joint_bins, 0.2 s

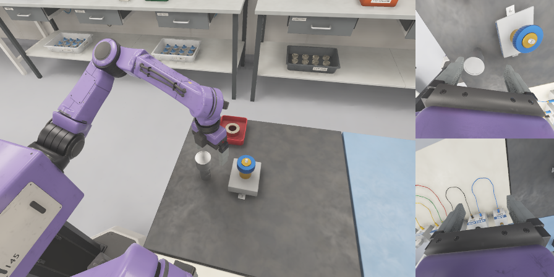R joints 124 -13 57 17 15 -144 86, 586 -28 307, 0 0 -100, 0 100 0, 94. L joints 157 55 24 97 -29 -99 -64, 490 393 152, 1 1 -100, 91 -40 1, 90. Torso joints 621. Base. Camera 668 -23 756, -26 59 -76, 94 33 -7

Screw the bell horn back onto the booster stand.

126 125 128 122 130 124 130 255 141 129 117 139 127 132 151 244 128 128 128 128
